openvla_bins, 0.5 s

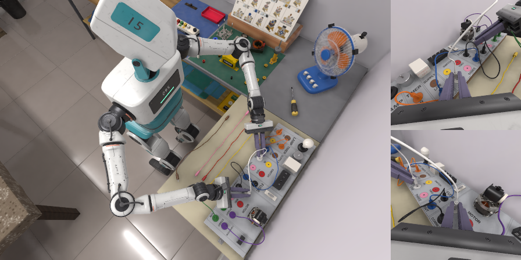R 241 297 980, 85 17 50, 5 92 -40, 12. L 330 121 1051, 14 97 21, -99 15 0, 12. Base. Camera 1096, -6 -40 -91

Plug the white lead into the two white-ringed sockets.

128 133 141 127 124 130 0 129 133 141 131 126 129 0 128 128 128
